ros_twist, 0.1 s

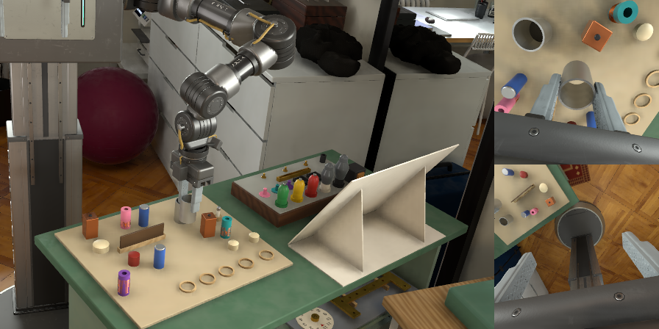R 383 -53 509, 0 0 -100, 0 -100 0, 110. L 451 288 111, 0 1 -100, 94 34 0, 40. Base. Camera 1734 -133 925, -82 36 -46, 34 93 12

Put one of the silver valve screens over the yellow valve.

right_twist: {linear: {x: 0.000, y: 0.000, z: 0.000}, angular: {x: 0.00, y: 0.00, z: 0.00}}
right_gripper: {position: 0.110}
left_twist: {linear: {x: -0.005, y: -0.003, z: 0.013}, angular: {x: 0.00, y: 0.00, z: 0.00}}
left_gripper: {position: 0.030}
cmd_vel: {linear: {x: 0.000, y: 0.000}, angular: {z: 0.00}}
